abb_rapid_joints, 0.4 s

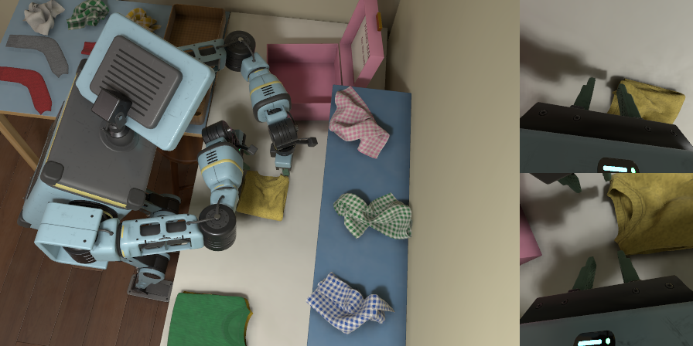R joints 117 -10 -100 96 62 -80 112, 415 161 832, 37 14 -92, 0 -99 -15, 40. L joints 111 35 -88 98 77 -85 62, 546 159 830, 10 0 -99, -2 -100 -1, 40. Torso joints 366. Base. Camera 578 -639 2399, -7 43 -90, 99 13 -1
T_ROB_R: MoveAbsJ [117.0,-9.7,-100.0,96.1,62.3,-80.0,112.2], vmax, fine, tool0;
T_ROB_R: g_MoveTo 40.1;
T_ROB_L: MoveAbsJ [111.2,34.8,-88.2,97.6,77.1,-85.4,62.2], vmax, fine, tool0;
T_ROB_L: g_MoveTo 40.3;
Set_torso [365.6];
Set_base [0.0,0.0,0.0];

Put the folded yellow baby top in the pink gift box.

T_ROB_R: MoveAbsJ [119.6,-9.1,-97.2,98.1,64.5,-81.2,112.8], vmax, fine, tool0;
T_ROB_L: MoveAbsJ [113.6,35.8,-86.3,98.8,79.6,-88.3,61.9], vmax, fine, tool0;
Set_base [-0.1,0.0,0.0];
